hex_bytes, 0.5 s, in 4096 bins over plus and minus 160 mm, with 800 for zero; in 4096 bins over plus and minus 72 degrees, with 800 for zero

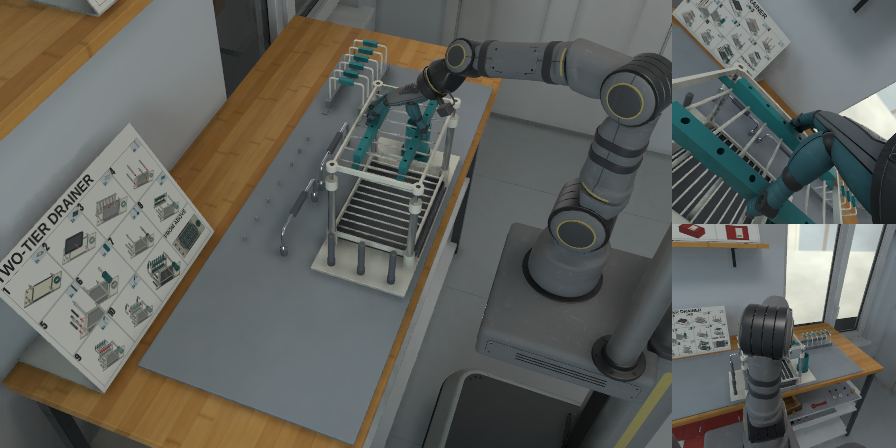R 118 893 1066, -6 100 -1, -93 -5 35, 81, tips 13 -18 99, 18 95 101, 4 94 104. Base. Camera 1141, 0 74 67, 100 0 0

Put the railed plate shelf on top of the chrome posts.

7FC800812800800800000800800800800800800800800800800800800
